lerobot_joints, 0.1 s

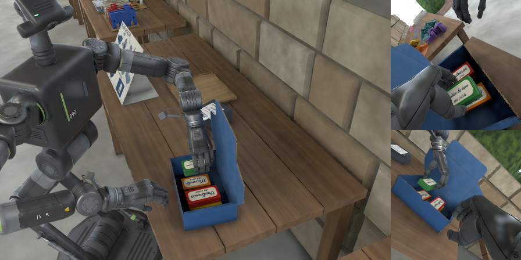R joints 73 79 -91 126 59 -14 16, 421 -201 150, 30 30 -91, 64 64 42, 31, tips 15 24 124, 21 70 125, 4 69 126, -12 70 121, -27 72 110. L joints 65 33 -69 101 66 -62 4, 474 28 113, 0 0 -100, -51 86 1, 49, tips 14 -12 124, 21 -76 125, 4 -76 125, -13 -76 122, -28 -73 109. Torso joints 294. Base. Camera 810 -832 973, -28 74 -61, 95 31 -6
{"right_j1.pos": 72.5, "right_j2.pos": 79.1, "right_j3.pos": -91.4, "right_j4.pos": 126.0, "right_j5.pos": 59.4, "right_j6.pos": -14.2, "right_j7.pos": 16.4, "right_grip.pos": 32, "right_thumb_x.pos": 14.8, "right_thumb_y.pos": 23.8, "right_thumb_z.pos": 124.3, "right_index_x.pos": 20.6, "right_index_y.pos": 69.9, "right_index_z.pos": 125.1, "right_middle_x.pos": 3.8, "right_middle_y.pos": 69.2, "right_middle_z.pos": 125.6, "right_ring_x.pos": -12.3, "right_ring_y.pos": 70.2, "right_ring_z.pos": 121.4, "right_little_x.pos": -27.4, "right_little_y.pos": 72.2, "right_little_z.pos": 109.6, "left_j1.pos": 65.0, "left_j2.pos": 32.8, "left_j3.pos": -69.1, "left_j4.pos": 101.4, "left_j5.pos": 66.4, "left_j6.pos": -62.4, "left_j7.pos": 3.7, "left_grip.pos": 51, "left_thumb_x.pos": 14.2, "left_thumb_y.pos": -12.2, "left_thumb_z.pos": 124.4, "left_index_x.pos": 20.7, "left_index_y.pos": -76.3, "left_index_z.pos": 125.4, "left_middle_x.pos": 4.2, "left_middle_y.pos": -75.9, "left_middle_z.pos": 125.4, "left_ring_x.pos": -13.0, "left_ring_y.pos": -75.7, "left_ring_z.pos": 121.6, "left_little_x.pos": -27.9, "left_little_y.pos": -72.6, "left_little_z.pos": 109.3, "t1.pos": 293.7, "forward.pos": 0.0, "left.pos": 0.0, "turn_left.pos": 0.0}

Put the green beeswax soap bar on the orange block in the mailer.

{"right_j1.pos": 72.5, "right_j2.pos": 79.1, "right_j3.pos": -91.3, "right_j4.pos": 126.0, "right_j5.pos": 59.4, "right_j6.pos": -14.2, "right_j7.pos": 16.5, "right_grip.pos": 32, "right_thumb_x.pos": 14.8, "right_thumb_y.pos": 23.9, "right_thumb_z.pos": 124.3, "right_index_x.pos": 20.6, "right_index_y.pos": 69.8, "right_index_z.pos": 125.1, "right_middle_x.pos": 3.8, "right_middle_y.pos": 69.1, "right_middle_z.pos": 125.6, "right_ring_x.pos": -12.3, "right_ring_y.pos": 70.3, "right_ring_z.pos": 121.5, "right_little_x.pos": -27.4, "right_little_y.pos": 72.4, "right_little_z.pos": 109.6, "left_j1.pos": 61.2, "left_j2.pos": 31.9, "left_j3.pos": -70.5, "left_j4.pos": 98.6, "left_j5.pos": 63.6, "left_j6.pos": -58.2, "left_j7.pos": 1.7, "left_grip.pos": 35, "left_thumb_x.pos": 14.1, "left_thumb_y.pos": -31.4, "left_thumb_z.pos": 121.5, "left_index_x.pos": 20.3, "left_index_y.pos": -67.1, "left_index_z.pos": 123.9, "left_middle_x.pos": 4.0, "left_middle_y.pos": -68.9, "left_middle_z.pos": 124.2, "left_ring_x.pos": -12.7, "left_ring_y.pos": -72.9, "left_ring_z.pos": 121.3, "left_little_x.pos": -27.9, "left_little_y.pos": -72.5, "left_little_z.pos": 109.3, "t1.pos": 293.8, "forward.pos": 0.1, "left.pos": -0.1, "turn_left.pos": 0.0}
